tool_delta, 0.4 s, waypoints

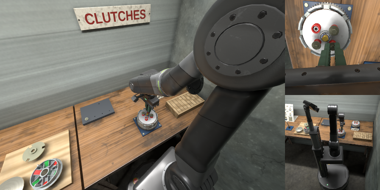R 36 510 389, 0 100 0, -62 0 79, 9. Base. Head 50 45. Camera 1476, 0 71 71, 100 0 0

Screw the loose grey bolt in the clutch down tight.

R500500499500500608491 B500500500
